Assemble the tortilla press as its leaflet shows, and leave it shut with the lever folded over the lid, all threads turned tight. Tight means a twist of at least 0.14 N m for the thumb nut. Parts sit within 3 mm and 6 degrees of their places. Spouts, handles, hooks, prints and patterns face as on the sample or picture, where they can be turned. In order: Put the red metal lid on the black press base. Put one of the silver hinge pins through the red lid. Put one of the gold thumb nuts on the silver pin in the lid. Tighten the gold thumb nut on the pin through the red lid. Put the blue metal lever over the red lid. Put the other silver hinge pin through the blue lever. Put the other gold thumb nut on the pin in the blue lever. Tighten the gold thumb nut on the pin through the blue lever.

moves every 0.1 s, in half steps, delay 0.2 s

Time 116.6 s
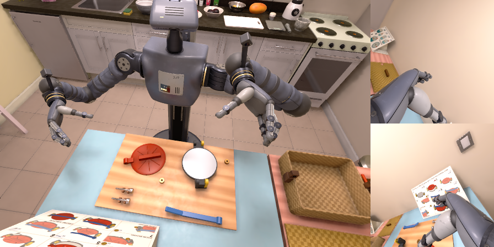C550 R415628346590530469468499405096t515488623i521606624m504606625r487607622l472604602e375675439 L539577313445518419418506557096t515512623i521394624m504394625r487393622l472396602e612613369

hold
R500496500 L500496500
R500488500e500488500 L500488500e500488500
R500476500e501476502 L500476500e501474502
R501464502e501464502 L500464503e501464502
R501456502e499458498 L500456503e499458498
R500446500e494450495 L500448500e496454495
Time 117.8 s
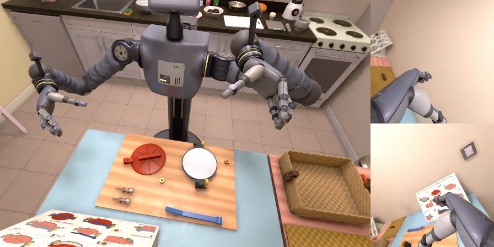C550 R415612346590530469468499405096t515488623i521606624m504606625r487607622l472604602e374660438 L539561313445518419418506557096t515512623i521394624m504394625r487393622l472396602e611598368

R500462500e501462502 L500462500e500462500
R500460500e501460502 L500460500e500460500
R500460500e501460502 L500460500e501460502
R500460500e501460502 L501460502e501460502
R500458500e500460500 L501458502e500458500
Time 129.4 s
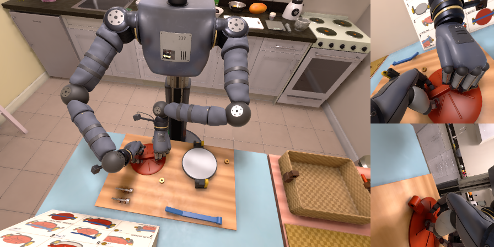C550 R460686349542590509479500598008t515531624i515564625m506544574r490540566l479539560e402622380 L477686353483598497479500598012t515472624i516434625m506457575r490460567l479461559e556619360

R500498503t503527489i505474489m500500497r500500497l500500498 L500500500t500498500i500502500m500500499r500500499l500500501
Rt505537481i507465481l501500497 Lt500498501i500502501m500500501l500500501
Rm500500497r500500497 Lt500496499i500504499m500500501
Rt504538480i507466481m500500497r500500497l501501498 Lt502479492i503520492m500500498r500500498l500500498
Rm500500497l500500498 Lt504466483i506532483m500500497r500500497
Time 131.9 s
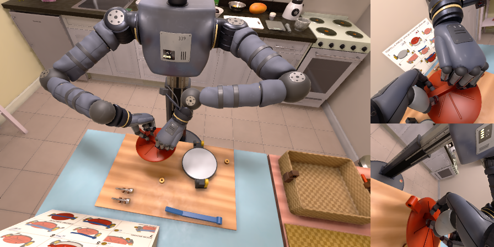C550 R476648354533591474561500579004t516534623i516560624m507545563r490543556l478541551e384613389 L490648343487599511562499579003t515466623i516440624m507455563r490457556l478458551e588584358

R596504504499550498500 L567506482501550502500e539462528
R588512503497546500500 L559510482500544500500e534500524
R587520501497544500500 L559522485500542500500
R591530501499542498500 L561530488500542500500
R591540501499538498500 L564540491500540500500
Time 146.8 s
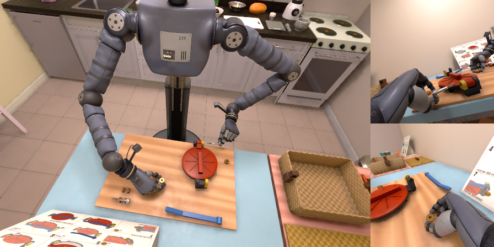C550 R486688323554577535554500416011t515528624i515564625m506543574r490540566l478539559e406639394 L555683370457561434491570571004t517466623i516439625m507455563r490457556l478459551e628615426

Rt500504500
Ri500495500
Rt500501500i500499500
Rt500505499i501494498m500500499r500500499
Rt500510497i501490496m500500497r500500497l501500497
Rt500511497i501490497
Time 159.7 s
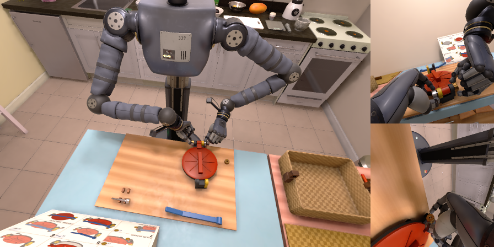C550 R519683370564563456499558582014t514527624i516566626m507544565r490541558l479541552e415641389 L537682370451579463500542591011t516472624i516436626m506456570r490460562l479461555e628614422

R498504501442500499500t501502500i500497499m500500502 L500498493544500499500t500495498i500506498
R500502500469500499500t501507498i501493498m500500499r500500499l500500499 L500500497526500501500t501488496i502513495m500500498r500499498l500500498
R500500497501500502500t501510498i501491498m500500497r500500497l501500497 L501502502500500500500t502482494i503517493m500500497r500500497l501500497
R499496496537500502500t500509498i501490498 L502502506472500499500t502481494m500500497
R500494493558502501500t500509498i501490497m500500497r500500497l501501497e506480468 L502502509454500500500i503516494m500500497r500500497l501499497
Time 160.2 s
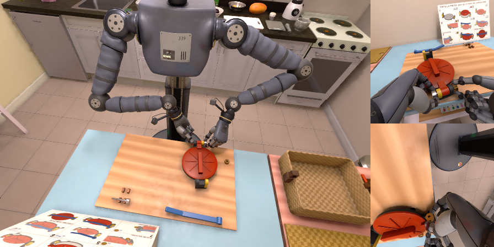C550 R519683371565530430500592540009t515529624i516563625m506544574r490540566l479539559e413646398 L537682369450586499500501600007t515469624i516439625m506456573r490460565l479461559e630605414

R500494493570500499500t502510497i502488496m500500497r500500497e513488477 L502502509446498499500m500500497r500500497
R500494493578500500500t503513497i502486496m500500497l500500498 L502504509440498501500i503517494m500500497l500500498
R500492490584500501500t503515496i502486495m500500497r500500497l500500498e526484465 L502504509436500502500m500500497r500500497l500500498
R499494486588500500500t504517495i502486495m500500497l500500498e538490471 L499504508432500500500
R501496484593500499500t504516495 L499506508429500499500t501484495i502516494m500500498l500500498
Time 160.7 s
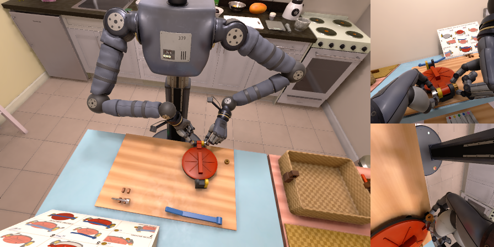C550 R519683371564561454500560580008t514530624i516561625m506544569r491540561l479540555e415642391 L537682370451579465500540591005t516468624i516439625m506456568r491460560l479460555e628613421

R501496489570500499500t502507498i501493498m500500499 L499506508446502501500t500493498i500507498m500500499l501500500
R501498494532500498500t500499500i500500501m500500502r500500501l500500501 L500502503476502501500t500501500i500499500m500500501r500500501l500500501
R500502503480500500500t500497500i500501500 L500498497517500499500t500502500i500498500
R499504511433500501500t500496500i500502499 L500494493552498498500t500502500
R500506513413500501500t500496500i500502499e447492510 L501492492567500499500i500499500r500500501
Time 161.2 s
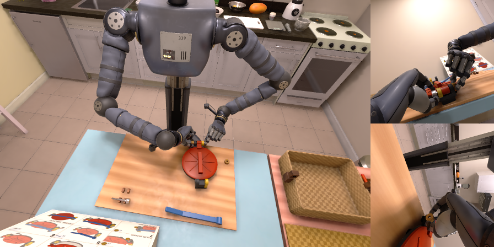C550 R519682370564577499500501600008t514530624i515563626m506544566r491540559l479540553e424640385 L537682370450553432500579561007t516469624i516438625m506456566r491460559l479460553e622626424

R500504510413500499500 L500492493568500500500
R500504507418500498500t501503501i500498501m500500506r499500506l500499506 L498494491564500501500t499497500i499502500m500500507r499500507l500501506
R500506507424500500500t501504501e485516529 L498496491561500501500r499500506
R499506506427500500500t501505500i500497500m500500505 L500498493556500500500t500490497i501509497m500500503r499499502l500500502e511456461
R500506503434500500500i500496499r500501501l500500501 L500498493548500501500t502483494i503516494m500500497r500500497l501500497
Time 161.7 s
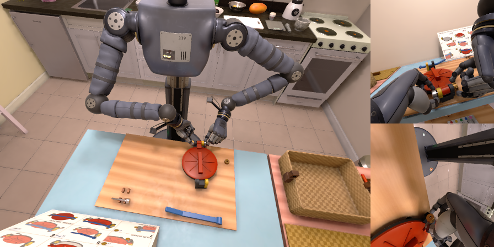C550 R519683370564557449500566575013t514526624i515565625m506544569r490540561l479539555e414641390 L537682370450581470500535594009t516471624i516437625m507456569r491460562l479461555e629612421

R500504497460500500500t500504499i500497499 L501498494533500500500t503482494i503517494r500500497l501499497e502474470
R501500492490500500500t500505499i501496499 L502500499510500500500t503482494m500500497r500500497l501499498
R501498489526502501500t500505499 L502502503480500500500i502517494m500500497r500500497l501499498
R502494486553502500500t500506499i501495499e505476461 L503502508457500500500m500500497l500500498
R501494489567500502500t500503500i500498500e513492480 L502502509447500500500i503516494m500500497r500499497l500500498
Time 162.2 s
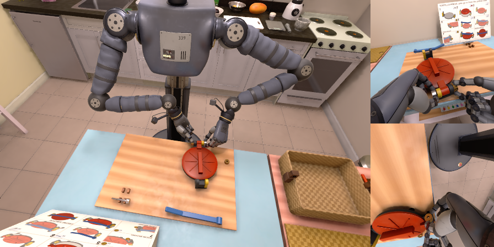C550 R519683372565531430500591541011t515529625i515565626m506544574r490540566l478539560e413645397 L537682369450587499500502600005t515468624i516439625m507456570r490460562l479460556e630605414

R499494488577500502500t502506499i501494499m500500499e524506495 L502504509442500499500
R500494487581500501500t503511497i501488497m500500497r500500497l501500497e531500484 L502504509437500500500t501483494m500500497r500499497l500499498
R502496486587500501500t504512496e538494471 L500504507433500501500
R501498484594500501500t504509498i501493498m500500497r500500497 L500506507427500500500e465570524
R502498486582500498500t502505499i500496499m500500499r500500499 L499506508440500501500t500490497i501509497
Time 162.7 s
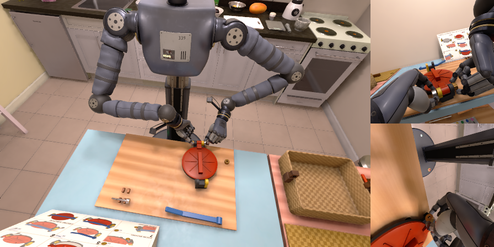C550 R519682371564566460500552586008t513530624i516561626m506544573r490540565l479539559e417643391 L537682370450576458500548588005t516468623i516439625m507456565r490459558l479460553e628615420

R501500492546500497500t501500500i500499500m500500501r500500502l500500502 L499504506467500500500t500499500i500501500m500500501r500500501l500500501
R500502500497500500500t500499500i500501500m500500502r500500502l500500502 L500498500503500500500t500502500i500499500
R500504507446500501500t501497500i500502499 L501494494543500500500t500502500i500499500
R501506512417500501500t501496500i500503499 L500492490564500498500
R501504512413500499500t501496500i500504500e452496517 L500492490568500500500
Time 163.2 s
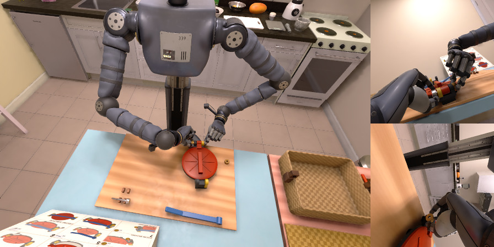C550 R519682370564577496500505600009t512529624i515563626m507544572r490540564l479539558e424642387 L537683370450555433500577564007t516469624i516437625m507456564r490459558l478459552e622625424

R500504510416500499500t502500500i500501500m500500502r500500502l500500501e464504522 L500494490566500500500t499501500i499499500m500500503r500500502l501501502
R499504506422500500500t502503500i500499500e477508525 L500496493561500501500t499500500i499500500m499500509r500501508l501502507
R501506504429500499500t502510498i501492498m500500499r500500499l500500499 L500496493556500500500t500492499i500508498m499500507r500501506l501501505
R500506503434500500500t501505500i500496500m499500500r500500501l501500500 L500498493551500501500t501485496i502515495m500500501r500499501l500500501e507464467
R500504500450500501500t500504499i500496499r500501500 L499498496538500501500t502482495i503517494m500500497r500500497l501500497
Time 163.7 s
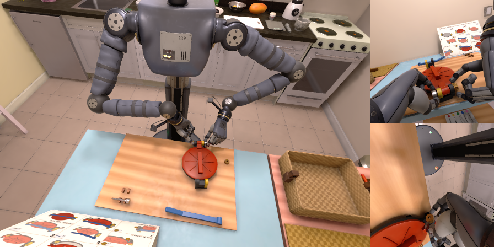C550 R519683371564552444500573568013t514527624i515565625m507544574r490540566l479539559e414643393 L537682369450583476500527596010t515471624i516436625m507456568r490460561l479460555e629611420

R500502497476500501500t500507498i501494498m500500498r500501498l500501499 L502500499520500500500t502483494r500500497l501500498
R500500497t500510497i501491497m500500497r500500497l500500497 Lt502482494i502516494m500500497r500500497l501499498
Rt500510498i501490498m500500497r500500497 L501500502i502516494m500500497r500500497l500500498
Rm500500497r500500497l501501498 Lm500500497l500500498
Rm500500497r500500497l501501498 Lm500500497r500499497l500500498
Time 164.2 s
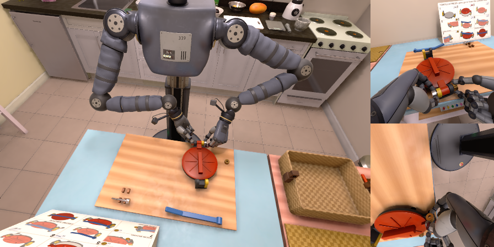C550 R519683371564530429500592539008t515530624i515563624m506544572r490541564l479539558e413647399 L537682369450587500500500600005t516468624i516439624m506456569r490460561l479460555e630605415

Rm500500497r500500497l501501498
Rm500500497r500500497l500500498 Lm500499498l500499498
hold
R500498497517500499500t501510497i502490497m500500497r500501497l500500498 L501500502487500500500m500499498r499499499l500499499
R501496494543500500500e502484470 L501502504466500498500
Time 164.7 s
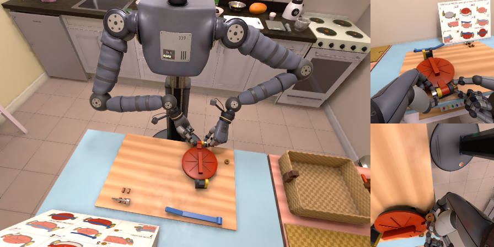C550 R519683371564530429500592539008t515530624i515562625m506544567r490541559l479540554e413647399 L537682369450587500500500600006t515468624i516439624m506456564r491459557l479459552e630605415

R500494493561500501500m500500497l500501498 L500502507452500499500
R500494493571500501500t502512497i501488496m500501498r499501499e511476459 L502502509444500500500
R501494492578500500500t503515496i502485495 L502504509438500502500
R500494490586500500500r499501499l500501499 L500504507436500502500
R500496490591500501500t504515496r500501499 L500506507430500501500
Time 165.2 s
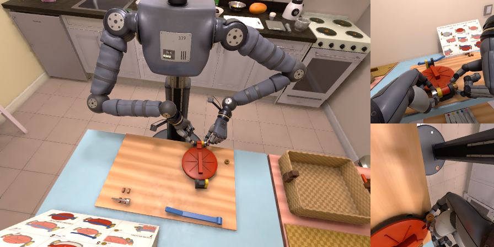C550 R519683370564559451500564577008t513531624i515562625m506545563r490542557l478541551e414642392 L537682370451581468500537593006t516468624i516439624m506455562r490458556l478459551e629611420

R500496487591500501500t503512497i501489496 L500506507429500499500t500486496i502513496r500499499
R501496492564500498500t501505499i500496499 L500504507452500499500t500495499i501505499
R500498497523500497500t500499500i500501500r500499501l500499501 L500500503483500501500t500501500i500499500r500501500
R499502506470500500500t500498500i500502500 L499496496523500500500t500502500i500498500r500501500
R500504513426500502500t500496500i500502500 L501494492556500500500
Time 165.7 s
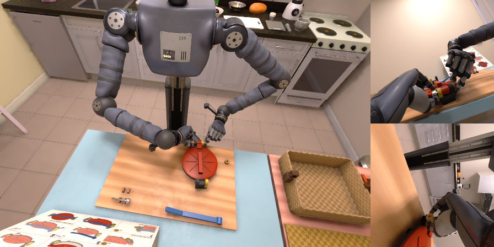C550 R519682369564577499500501600008t514531624i515563625m506545563r490543556l478542551e424639384 L537683370450554432500579562007t516469624i516438625m506455562r490457556l478459551e622626426

R500504513412500500500i500502500 L501492492568500500500
R500504513416500499500 L498492491568500500500i500501500e527440477
R499506508419500499500t501505500i500496500m500498512r500499509l501498508e475510524 L498494491564500498500t499497501i500503501m500501512r500501510l501502508e521446471
R501506504424500500500t502506499i501494499m500498511 L501496492560500499500t499495499i500503499e515454471
R500508503429500499500t501503500i500496500 L500498493556500500500t500488497i501510497m500501506r500500505l500501504e509460463
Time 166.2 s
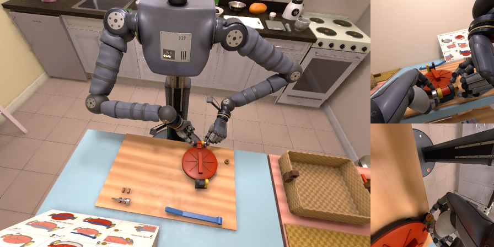C550 R519683371564560452500562578014t514527624i515566625m506545563r490541557l478541552e415640388 L537682370450580467500538593010t516471624i516437625m506455563r490458556l478459551e628614423

R500506500439500499500t501506498i501494498r500500502e496526538 L501500494547500502500t502482494i503515494m500500497r500500497l500499498
R502504496464502500500t500508498i501492498m500501498r500500498l500501498 L502500496528500501500t503482494i503516494m500500497r500500497e502478476
R500500497498502501500t500510498i501491498m500500497r500500497l501500497 L502500499503500500500t503481494i503517494m500500497r500500497l501499498
R499496496534500502500i501490497m500500497r500500497l501500497 L501500504474500499500m500500497r500500497l501499498
R500494493557500502500t501511498i502489497m500500497r500500497l501500498e505476464 L502502509454500500500l500499498
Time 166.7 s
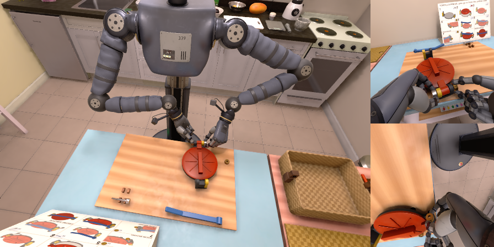C550 R519683371564530430500592540008t515530624i516562625m506544572r490541564l478539558e413645397 L537682369450587499500501600005t515468624i516439624m507456570r490459562l479460556e630605414

R500492490568500500500t502513497i502487496m500500497r500500497l500501498e515496486 L502502509446500499500m500500497r500499497l500500498
R500492490577500502500t502514496i502486496m500500497l500501498e522506493 L500502507442500499500m500500497r500499497l500500498
R500494490583500499500t502515495i502485495m500500497r500501497l500501498e530498480 L500504507437500500500
R500496487588500500500t502513496i502488496m500500497l500501498e538492471 L499506508431500502500m500499498r500499498l500499498
R499496486594500501500t502510497i501491497 L499506508427500500500t501483494i502516494e464570525
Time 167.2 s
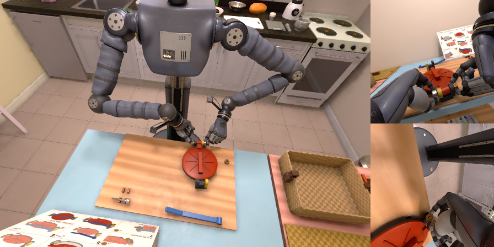C550 R519683370564564457500555583007t514531624i515562625m507544568r490541560l479540554e415643392 L537682370451578462500544590005t516468624i516439625m507456565r490459557l479459552e629612420

R501496489574500498500t502505499i501496499m500500499 L499504508443500501500t501492498i501508498l500499500
R501498494536500498500t501500500i500499500m500500502r500499501l500499501 L499502506473500501500t500501500i500499500m500501501r500501501l500501501
R500500503484500499500t500498500i500501500 L499496498512500499500t500502500i500499500l500501501
R500504510437500500500t500497500i500502500 L500494493549500498500t500503500i500498500
R499506511414500500500t500496500i500503499e447494513 L500492490566500500500
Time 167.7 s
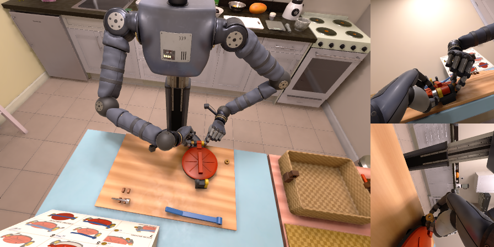C550 R519682369564577498500503600009t514530624i515563626m507544566r490541559l478540553e425641386 L537683370450554432500578563007t516469624i516437625m507456564r490459557l478459552e622626425

R499504511414500500500t500496500i500503500 L500492493568500500500
R499504508417500501500t501503500i500497500m499500507r500500507l501499506 L498494491566500500500t499497500i499501500m500500508r500501507l501502507
R500506507422500500500t501505499i500497499e479514529 L500496493561500501500m499500510r500501509
R501506504426500499500t501502500i500498500 L500496493557500502500t500491498i500507498m499500506r500500506l501501505e511456461
R500506503433500498500t500502500i500497500 L500498493551500501500t501485496i502513496m500499499r500499499l500499499e506458452
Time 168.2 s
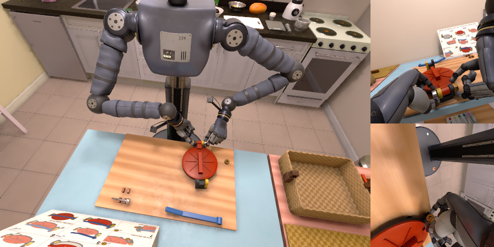C550 R519683370564555446500570571012t514527624i515565626m506543571r490540563l479539557e415642391 L537682369450583474500530595009t515471624i516436625m507457569r490460561l479461556e629613422

R500504500457500500500t501508498i501491498m500500499r500500499l500501499 L501500494533500500500t502481493i503517493m500500497r500500497l501500497
R500500497487500500500t501509498i501491498m500500497r500500497l500500497 L502500499510500500500m500500497r500500497l501500497
R501498494524500502500t500510498i501490497 L502500503482500499500t502480493i502516494m500500497r500500497l501499498
R500494493551502501500t500510498i501490497m500500497r500500497l501500497e505476461 L502502506460500498500t502481494m500500497l500500498
R500492493567502502500t501511497i502488496m500500497r500500497e511486471 L503502508449500499500m500500497r499500497l500500498
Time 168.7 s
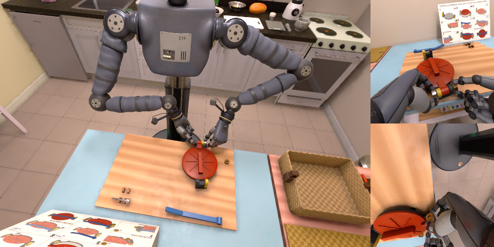C550 R519683371565532431500591542008t515530624i516562625m506544572r490540564l479539558e413646399 L537682369450587497500504600005t515468624i516439624m506457570r491460562l479461556e630605414

R501492492576500500500t502513497i502486496m500500497l501501498e518488474 L502502509443500501500i503517494m500500497l500500498
R500494490583498499500t503514496i502485495m500500497r500500497l500500498e523484467 L502504509437500500500t501482494m500500497r500499497l500499498
R500496487586500500500t503516495i502485495m500500497l500500498e532486466 L502506509433500501500
R500496487591500501500t503516495i502486495m500500497r500500497l500500498e547492469 L502506509428500502500i503518494m500499498l500499499e467568526
R500496487583500499500t502509498i501492498m500500499r500500499 L499506508437500500500t501489497i502511497
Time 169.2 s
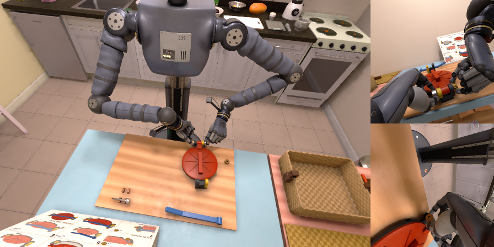C550 R519682370564568465500545589008t514530624i515561625m506544568r491540560l479540554e416642390 L537682370451574455501552585005t516467624i516438625m506456565r490459558l479460552e628615421

R501498492549500498500t501501500i500498500m500500501r500500501l500500501 L499502506463500501500t500498500i500502500m500500501r500500501
R502500499502500499500t500498500i500501500m500500502 L500498500498500501500t500501500i500499500l500501501
R499504508450500501500t500497500i500502499 L501494494538500501500t500502500i500498500
R500506513418500502500t500496500i500503499e449492512 L501492492564500498500
R500506513413500501500e454494513 L500494493570500499500
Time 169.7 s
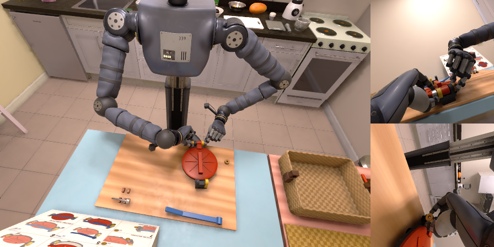C550 R519682369564576493500509600010t514529624i515564626m506544567r491540560l479540554e424641386 L537683370450557435500575566008t515469624i516437625m506456565r491459558l478460552e622625424

R500504510416500499500t500498500e467506523 L500494493566500500500i500501499
R500506507419500499500t501506500i500497500m500500507r499500506l500499505e478512527 L500496490561500501500t499498500i499500500m500500509r500501508l501501507
R499506506424500500500t502505500 L498496491558500501500t500491498i500507498m500500508r500501507l501501506
R500506503430500501500t501505500m500500505l500500504 L500498493556500500500t501484495i502514496m500500503r499500502l500500502e507458457
R500504500450500501500i500498500 L501498494540500500500t502480493i503517494m500500497r500500497l501500497
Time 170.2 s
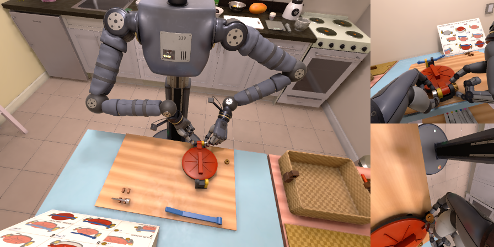C550 R519683371564549441500577564011t514528624i515565625m506543572r490540563l479539557e414641391 L537682369450584480500523597008t515470624i516436625m507457570r491460562l479461556e629611420

R502502499477500500500t501509497i501493498m500500498r500500499l501501499 Lr500500497
R500498497513500500500i501492498m500500497r500500497l501500497 L501500502490500500500m500500497r500500497l501499498
R501496494546500500500t500511497i501489497m500500497l501500497 L502500506464500500500m500500497r500500497l500499498
R500494493563502500500t501512497i502489497m500500497r500500497e507484470 L502502509452500499500m500500497l500500498
R500494493573500500500t502513497i502488497m500500497r500500497l500500498e513490477 L502502509444500500500m500500497r500499497l500500498
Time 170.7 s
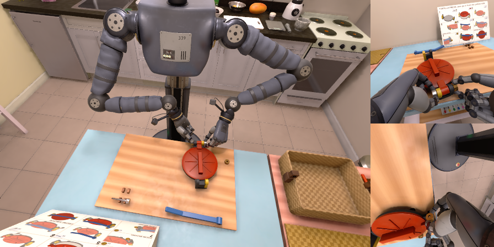C550 R519683371564537433500588548008t515531624i515563625m506544572r490540564l479539557e413645396 L537682369450586493500508600005t515467624i516439624m507456568r490460560l479460555e630606415

R500494493578500500500t503513497i502487496m500500497l500500498 L502502509437500500500
R500494490584500501500t503515496i502487496m500500497r500501497l500501498e528484468 L500504510434500500500i502516494m500499498l500499499
R500496487591500501500t503517495i502485495m500500497l501501498e542492473 L500506510430500501500
R500496487588500500500t503513496i502488496l500500499 L500506510431500502500t501486496i501512496r500499499
R501496492557500499500t501504499i500496499m500500501r500499501l500499500 L499502506456500501500t500495499i500504499r500499500
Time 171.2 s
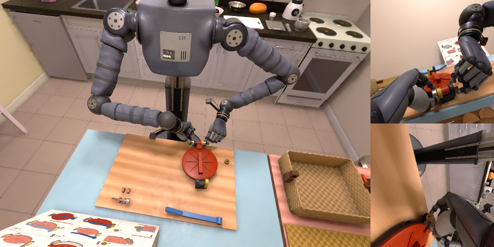C550 R519683370564572473500535594007t514531624i516562625m507544567r490540560l479540554e417640388 L537682370451570448500560580005t516467624i517438624m507456564r490459557l479460552e627617422

R500498500516500498500t500499500i500501500m500500502l500499501 L498500501487500500500t500501500i500499500m500501501r500501500l500501500
R499502508464500500500t500497500i500502500 L500496497527500499500t500502500i501498500r500501500
R500506513424500503500t500496500i500503500 L500492493557500499500
R500504513413500501500e450492511 L500492493567500499500
R500504513416498499500 L500492493568502500500i500501500
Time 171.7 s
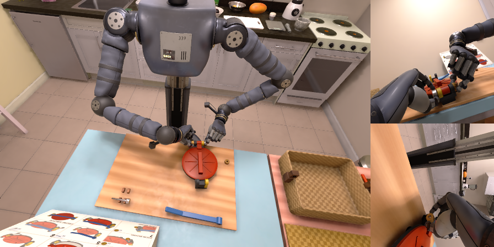C550 R519683370564575484500520598011t514529624i516565625m507544568r490540560l478539554e422640385 L537683370450563440500569573009t516470624i517436625m507456564r491459557l478460552e623624424

R499506508419500499500t501503500i499498500m500500506r500501506l501500505 L501494492564502501500t499500500i498501501m499500510r499500509l501501508
R499506506426500499500t502507499i500494499m500500505r500501505e486518528 L501496492557500499500
R501506504432500500500t502514497i501487497m500500501r500501501l500501501 L500498493553500500500i499503500e507464467
R500504503442500499500t502514496i502487496m500500497r500500497l500500498 L499498496546500500500t501493499i501505499m500499501l500499501
R500502497464502500500t502515496i503486496r500500497l501500497 L500500497527500499500t501485496i502512496m500500497r500500498l500499498
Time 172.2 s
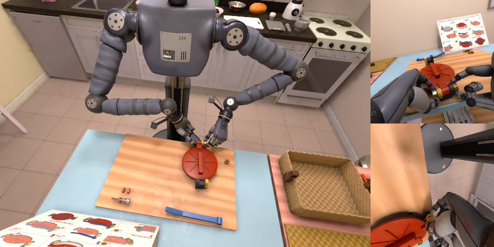C550 R519683371564544438500582558011t515529624i515565625m507544573r490540565l479539559e413641391 L537682369450586485500517599009t515471624i515436626m506457573r490460565l479462559e630609419

Rt501516495i502486495m500500497r500500497l501501498 Lt502479493i503518493r500500497
R500502497t501516495i502485495m500500497r500500497l501501498 L502502499503500500500m500500497l501500497
R500502497498500501500t501518494i502484494m500500497l500500498 Lm500500497r500500497l501499497
Rt502519494i503483494m500500497r500501497l500500498 Lm500500497
Lm500500497r500500497l500500498
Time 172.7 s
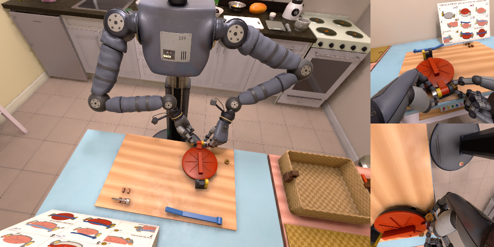C550 R519683371564530429500592539007t515531624i515562625m507544568r490540560l479540554e413645397 L537682369450587500501500600005t515468624i516439625m506456571r490460563l479461557e630605415

Rm500500497l500501498 Lm500500497r500499497l500500498
Rm500501498r499501498
R500500497510500500500 L501502502494498499500t501482494m500500497r500499497l500499498
R499498496533500500500 L501502504474498499500
R500494493556500500500m500501499r500501499l500501499e502476466 L502504506457500500500t501483494i502516494m500499497r500499498l500499498
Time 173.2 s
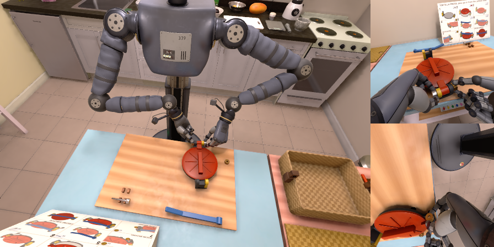C550 R519683371564530429500592539007t515531624i516561625m507544564r490542557l478541552e413645396 L537682369450587499500501600005t515467624i516439625m506456566r490459559l479460553e630605415

R500494493568500500500e511490481 L502504506447500500500
R501494492576500500500e518494484 L500504507442500499500
R500496490581500501500 L500506507437500500500
R499496488586500500500 L500508507434500500500
R499498486591500501500t505518494e547498476 L500508507430500501500
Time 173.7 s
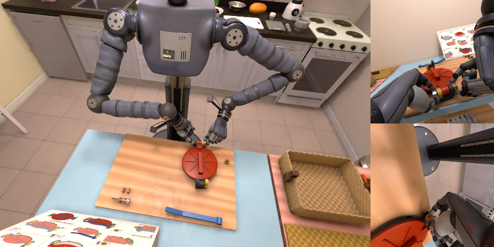C550 R519682370564563456501557582008t513531624i516562625m507546563r490543556l478542551e415642391 L537682370451579463500543590005t516467624i515439625m506455563r490458556l478459551e629612421

R500498487578498500500t503510497i501491497e551504484 L499508506438500502500t500490497i502509497
R501498494544498499500t500501500i500499500e531502491 L500504503466500501500t500499500i500501500
R500502500497500500500t500498500i500501500 L500500497503500500500t500502500i500499500
R499504508447500500500t499497500i500502500 L500496493540500500500t500503500i500498500
R500506513417500501500t500497500i500502500e447492510 L500494490563500500500
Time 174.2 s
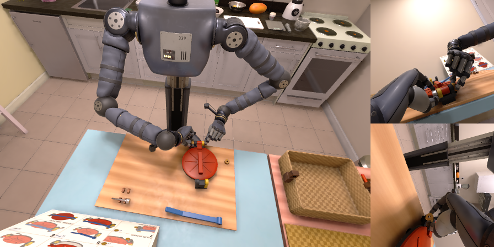C550 R519682369564577498500502600009t513531624i515563625m507546563r490543556l478542551e425640385 L537682370450554433500578563007t516468624i516437625m506455563r490458556l478459551e622626425

R500504513414500500500e454494513 L500492490566500500500i500499500
R499504508419500499500 L500494490564500501500
R500506507423500498500t502502500i500499500m499498512r500498510l501497509e479512526 L500496490561500501500t499500500m500501511r500502510l501502508
R501506504426500499500t502508499i501493499m499498510r500498509l501497508 L500496493557500499500t500492498i501507498m500501510r500502508l501502507e512458466
R498508504430500501500t501501500i500499500m499499509r500499508l501498507 L500496493554500499500t501485496i502514496m500500505r500500504l501501503e506460455
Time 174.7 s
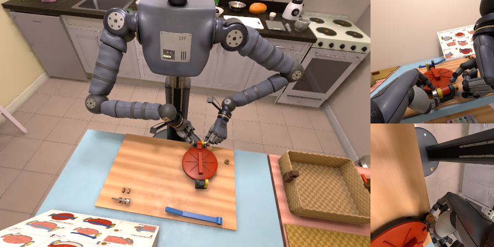C550 R519683370564557448500567574013t513527624i515565625m507545563r490542556l478542551e414640389 L537682369450582471500533594010t516471624i516436625m506455563r490458557l478459551e629613422

R500504500450500501500t501506499i501493498m500500502r500500502l500500501 L499498496540500500500t502481494i502518494m500500497r500500497l500500498
R500502500477500500500t501507498i501494498m500500498r500500498l500501498 L500500497518500501500m500500497r500500497
R500498497513502500500t501509498i501492498l501500497 L502502503490500500500t502482494m500500497r500500497l501499498
R499496496546502500500t500509498i501491498m500500497r500500497l501500497 L503502508464498500500m500500497r500500497l501499498
R498494494561500501500t501510497i501490497m500500497r500500497l500501498e507480470 L502502509452498499500m500500497l500499498
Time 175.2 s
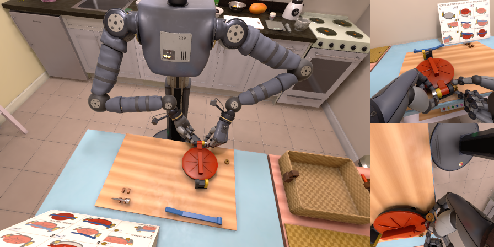C550 R519683371564531430500591541008t515530624i516563625m506543572r490541564l479539558e413645397 L537682369450587499501502600006t515468624i516439624m506456569r490460561l479461555e630605415

R498492491571500501500t502512497i502488496m500500497l500501498e517502492 L500502507444500500500t502482494m500500497r500499497l500500498
R498492491581500501500t503513497i502487496m500500497r500501498l500501498e525504491 L499504508439500499500
R498494491586500500500t503514496i502486495m500500497r500501498l500501498e533494477 L500504510434500500500m500499498l500499498
R500496487588500500500t504516495i502485495r500501498e544492472 L500506510430500501500
R500496487587500499500t503513497i502488497 L499506508430500501500t501486496i502512496r500499499
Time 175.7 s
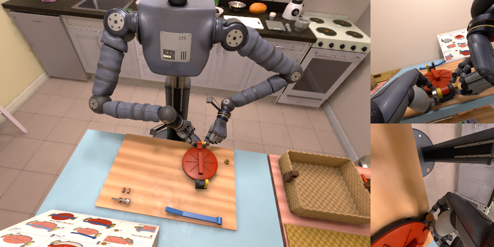C550 R519683370564567462500549587007t514531624i516562625m506543567r490541560l479540554e416643391 L537682370451576457500549587005t515468624i516439625m506456565r490459557l479460552e628614422

R500496493557498499500t501504499i501496499m500500501r500500501 L498504507456502501500t500495499i501504499r500499500l500501501
R499498498517498499500t500499500i500501500l500499501 L500500503487502500500t500501500i500499500m500501501r500500501l500501501
R499502506464500500500t500497500i500502500 L499496496527500499500t500502500i500498500r500501501
R498506514423502501500t500497500i500502500 L498492491558498501500
R498504514410502501500e447494516 L500492493568500500500
